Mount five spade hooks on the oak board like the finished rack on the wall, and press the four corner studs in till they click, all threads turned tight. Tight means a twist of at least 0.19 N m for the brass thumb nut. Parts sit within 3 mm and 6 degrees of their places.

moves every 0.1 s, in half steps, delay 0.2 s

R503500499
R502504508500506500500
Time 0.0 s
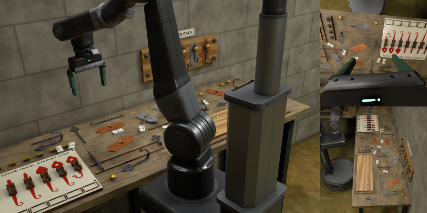C525 R427615535500600500424500435110e488519476

R502514522500514500460
R502532547500530500460
R502552574500550500460
R504564596500562500460
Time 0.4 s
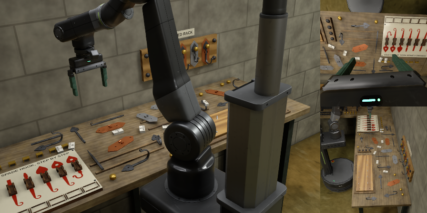C525 R427618540500600500417500444093e484520480

R505570603500568500466
R506572606502570501500
R506574606502570501500
R506574606502572501500
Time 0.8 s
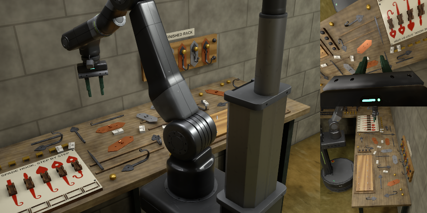C525 R427633562500600499400500490037e473528497

R506572606502572501500
R505576603502570501500
R505582599500570500500
R504590589500570500500
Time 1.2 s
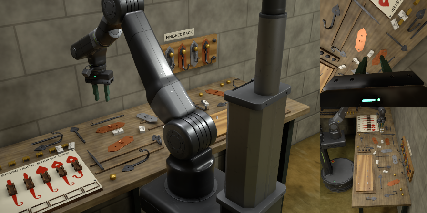C525 R428650585500600499409500542037e465542516

R502598579502570501500
R502596558502560501500
R500584534502542501500
R499562515502524501500
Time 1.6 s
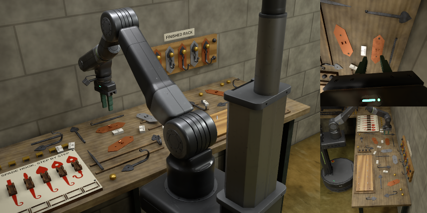C525 R429671602499600499441501581037e460560532

R498540504
R501520498
hold
R501500498
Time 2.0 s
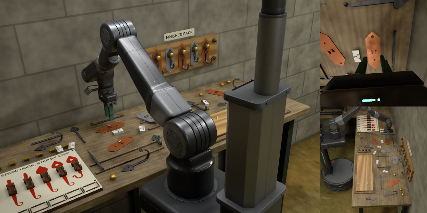C525 R429681604499600499450500587037e458567536

hold
hold
hold
R499496497
R500496496
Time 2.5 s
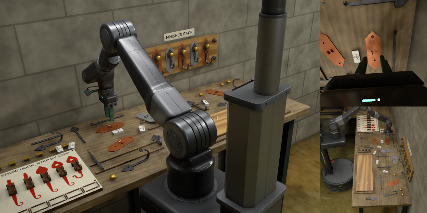C525 R429681605499600499450500586037e458567536

hold
hold
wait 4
R498506499
R498518499501502498500
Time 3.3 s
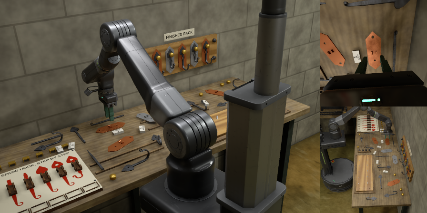C525 R429681604499600499450500586037e458566536

R496530500
R496538498
R498536499
R501528498
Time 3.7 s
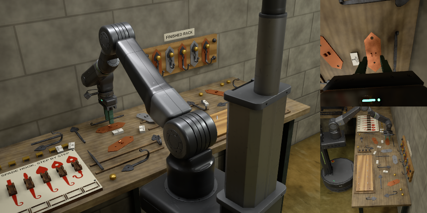C525 R428687604500600500450500587037e456570538

R501518498
R501510498
hold
hold
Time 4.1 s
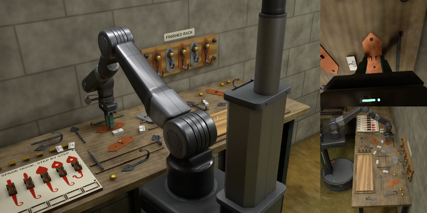C525 R428692604500600500450500587037e455573539

R501498498502500501462
hold
hold
hold
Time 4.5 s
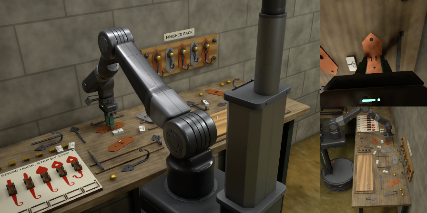C525 R428692604499600500450499587029e455573539

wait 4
R501482498
R503464499
R512438500
R527422497500498500500
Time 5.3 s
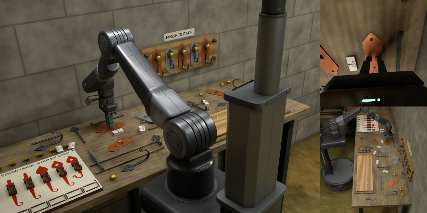C525 R428690604499600500450499587020e456571538

R556420499500492500500
R585430499498484499500
R612450500500472500500
R626468499501462498500
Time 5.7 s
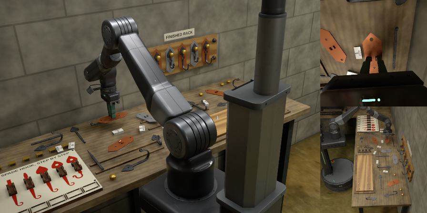C525 R436675604499600500447499585020e465559534

R633484498501456498500
R633492498500454500500
R633496498500454500500
R633498498501456498500
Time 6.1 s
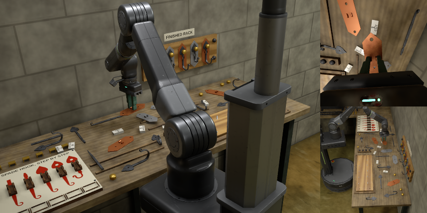C525 R464669605499600500425499566020e480550535

R633496498501456498500
R633496498499454497500
R633498498499454497500
R633498498500456500500
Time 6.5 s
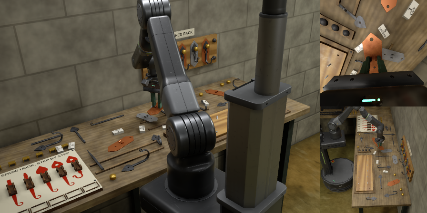C525 R493669605499600500407499537020e495548537

R633496498500456500500
R633496498501454498500
R633496498501454498500
R633496498501454498500
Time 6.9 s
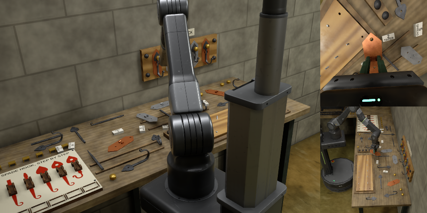C525 R522669605499600500400499504020e510548539

R632498497500454500500
R632502497500456500500
R631508499501458498500
R625518498501462498500
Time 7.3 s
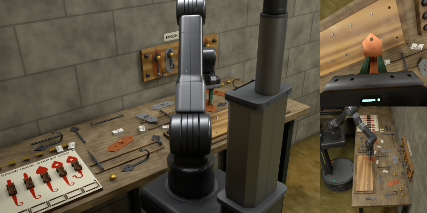C525 R551670605499600500405499470020e526551540

R598528497501476498500
R567536498500488500500
R532534499
R510528499
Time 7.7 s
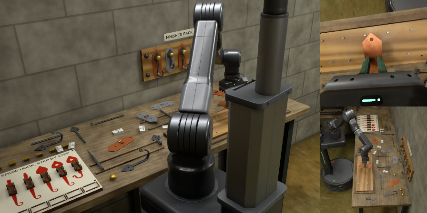C525 R575675605500600500414500449020e539559544

R498512499
hold
R499498497
hold
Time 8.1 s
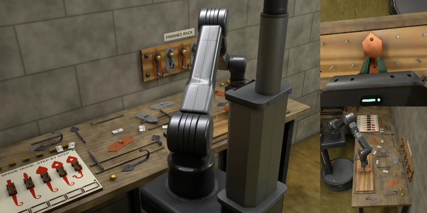C525 R578680606500600500414500448020e540562545

hold
hold
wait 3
R498496499501500498500
R497498501
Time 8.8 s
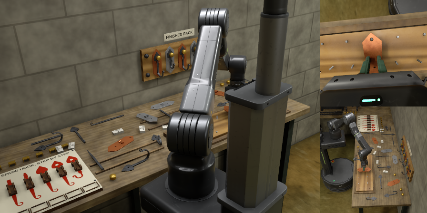C525 R578681605499600500414499448020e540562545

R497500501
R499500502501502498500
R499502502
R498504499
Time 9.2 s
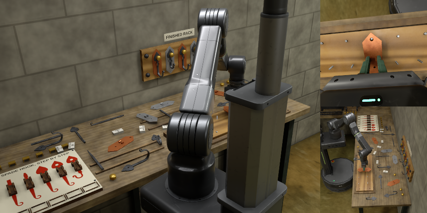C525 R578681606501600500414501449020e540562546

R499506497
R499508497
R499508497
R501508498
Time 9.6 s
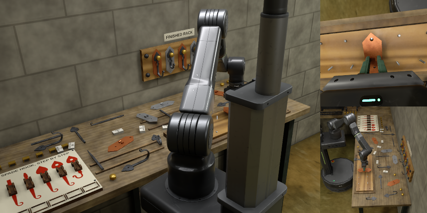C525 R578683606501600500414501449020e540563546

R501506498
R499508497
R499508497
R499508497
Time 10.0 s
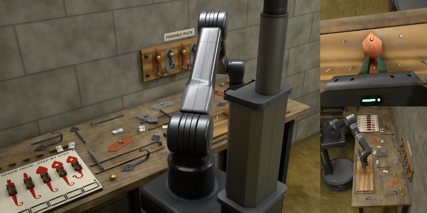C525 R578685606501600500414501449020e540565547

R501504498
hold
R499498497500500500500
hold
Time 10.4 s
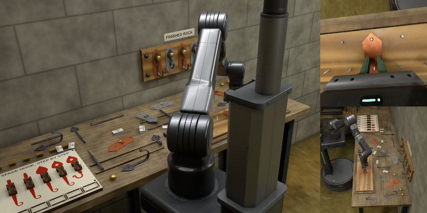C525 R578687606501600500414501449020e540566548

hold
R498500499500500500518
hold
hold
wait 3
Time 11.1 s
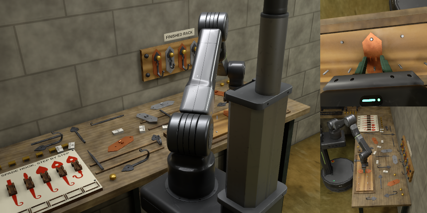C525 R578687606501600500414501449038e540566548

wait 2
R499482497
R496464500
R477442508501506498500
R452434521504518497500
R421442541507536495500
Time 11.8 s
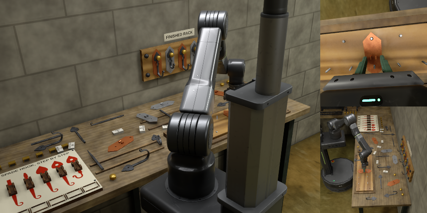C525 R577682607501600500414501450038e538562546

R396462552512552495500
R383480559515560494500
R382490561516562495500
R381496562520562497500
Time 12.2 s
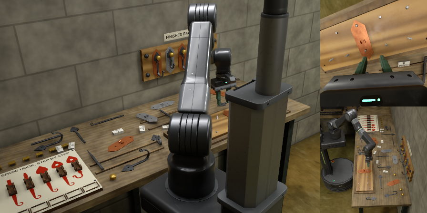C525 R558672616505600506403507478038e524557545

R382498561521562500500
R380498560520560502500
R382498561521560503500
R382500561523560504500
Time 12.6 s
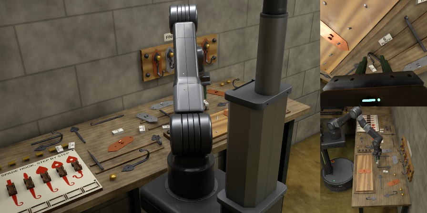C525 R533671630512598515403508524038e508559548

R382500561525560505500
R384506562526560507500
R390512563526556507500
R412522557519544506500
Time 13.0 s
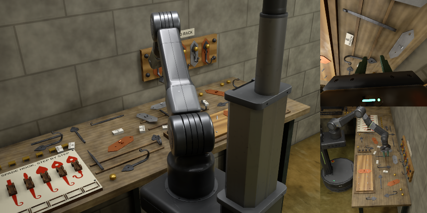C525 R507672643519595524424499565038e492568552

R438532546515530506500
R470532529509516505500
R493524512
R504512502
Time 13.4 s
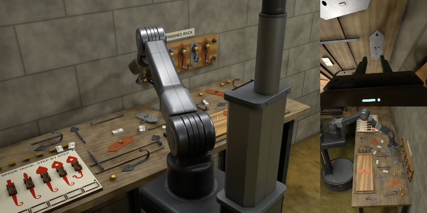C525 R489678655523592530446486583038e483581556

hold
hold
R501498498
hold
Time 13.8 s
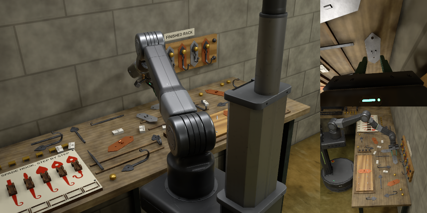C525 R490680656523592531447485583038e484582557

hold
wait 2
R502506501
R504514505
R509526509501500503500
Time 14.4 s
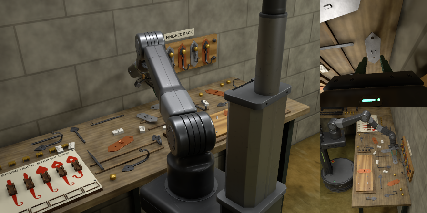C525 R490680656523592531446485583038e484583558

R509532512
R509532509
R506524506
R505514503
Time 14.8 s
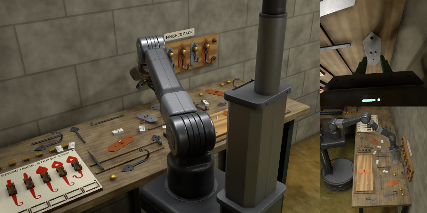C525 R491687659522593531447485583038e485589560

R504508502
hold
hold
R499498497500500500462
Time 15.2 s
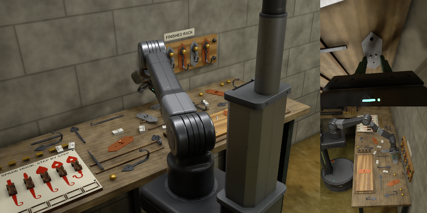C525 R492690660521593531447485583038e485592561

hold
hold
hold
hold
hold
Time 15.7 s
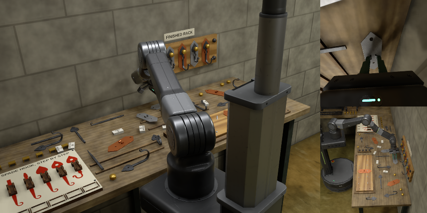C525 R492690660521593531447485583020e485592561

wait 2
R498484492
R494466485
R495440479
R504424468500498500500
R527418455498490499500
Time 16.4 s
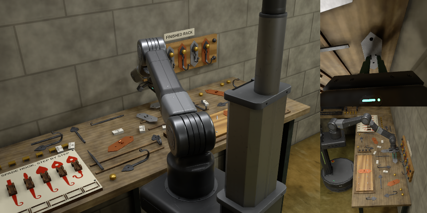C525 R492684658521593531447485583020e485585559

R554424448496480500500
R584442446492466498500
R605462446490452497500
R618480448490446497500
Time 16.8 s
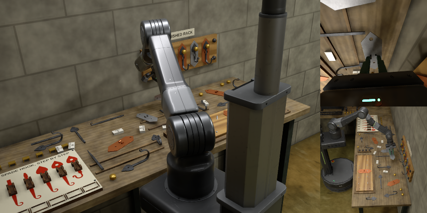C525 R503669648517593531434487574020e493566551

R620490452493446496500
R620496452496446495500
R620498452496444495500
R621498455497444496500
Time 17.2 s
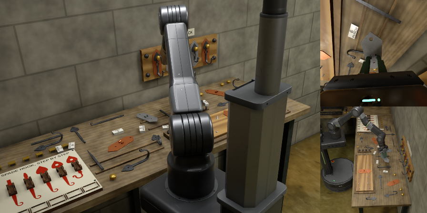C525 R528667638507595531410492543020e510557546

R621498455497444496500
R621496455500444496500
R621496455502444496500
R621500455505444496500
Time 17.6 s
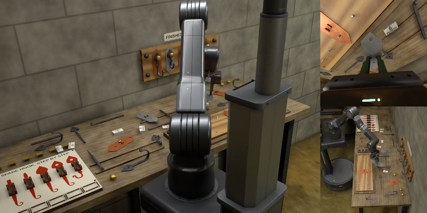C525 R555667628496595530400495503020e527555543

R621502455505444496500
R620508456506446497500
R614518462506452497500
R587530475506468497500
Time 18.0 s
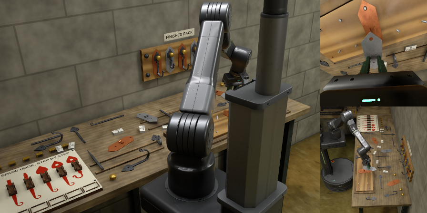C525 R581669619485594530407498462020e546558540

R555538487504486497500
R523536499501496498500
R504526505
R496512503
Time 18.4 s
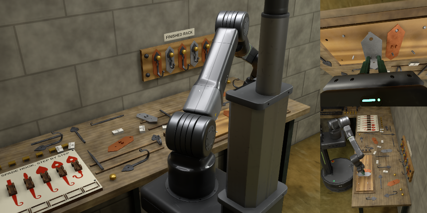C525 R595676616482594530414500449020e556566541

R497502501
hold
hold
hold
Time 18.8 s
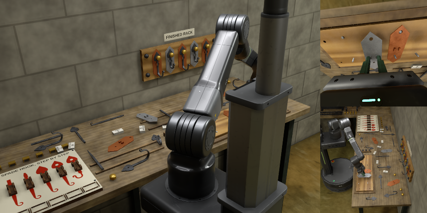C525 R595679617482594530414500449020e556568542

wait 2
R501498498499498502500
R500500500497496505500
R500504500496498507500
R498506499
R498508499
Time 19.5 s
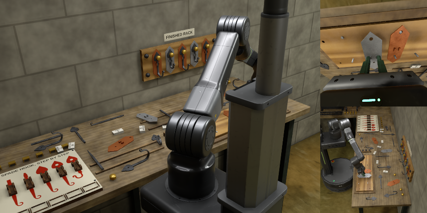C525 R595679617479594528415496447020e557570543

R498510499
R498510499
R499508497
R499506497
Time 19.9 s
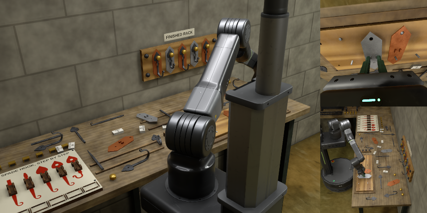C525 R595682617478594528415496448020e558572544

R499506497
R500508500
R500508500
R499506497
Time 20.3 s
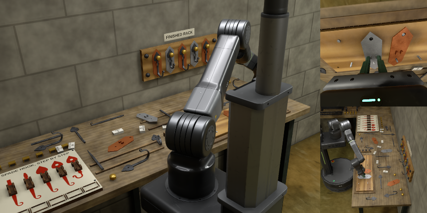C525 R595684617478594528415496448020e558573544

hold
R499500497
hold
hold
R498500499501500498518
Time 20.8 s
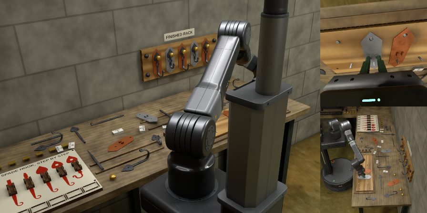C525 R595685617478594528415496448020e558574545

hold
hold
hold
hold
R499498497
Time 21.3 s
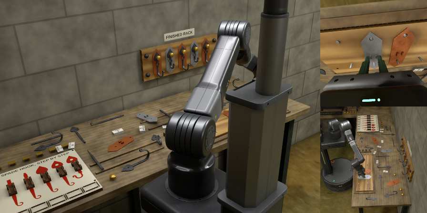C525 R595685618479594528415496448038e558574545

hold
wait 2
R503482495
R501464487
R479446477500498500500
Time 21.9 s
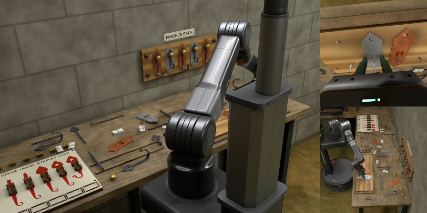C525 R595684617479594528415496448038e558573544

R448438469501494498490
R412448470500488496500
R384468470499482493500
R371484473500476491500
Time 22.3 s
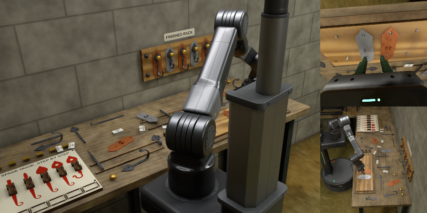C525 R585673612479594527417498444038e551559539

R370492474501474489500
R369496476500472488500
R369498476499472490500
R369498476499472490500
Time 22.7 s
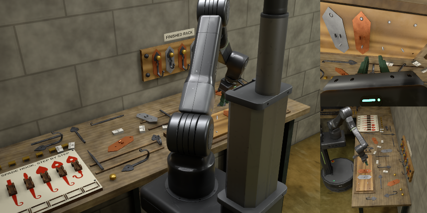C525 R557671606482595524430505429028e534548535

R369498476500472491500
R369498476499474493500
R372498475498474492500
R371498477499472490500
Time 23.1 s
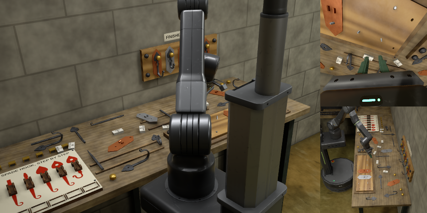C525 R529671601484597520446509416028e517543533

R369498476499472493500
R369498476499472493500
R370496474499472493500
R370498474499472493500
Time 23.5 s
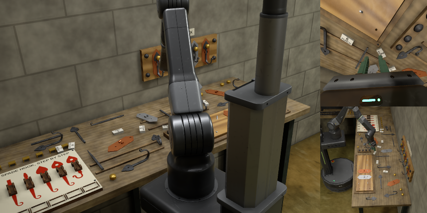C525 R500671596487598516465511407028e500540529

R371498477499472493500
R371498477497472494500
R369496476497472494500
R370496474498472495500
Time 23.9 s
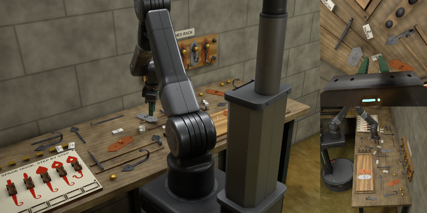C525 R472671591490599513486511402028e484541526

R370498474498472495500
R372498475497472494500
R371498477496472495500
R371498477497472496500
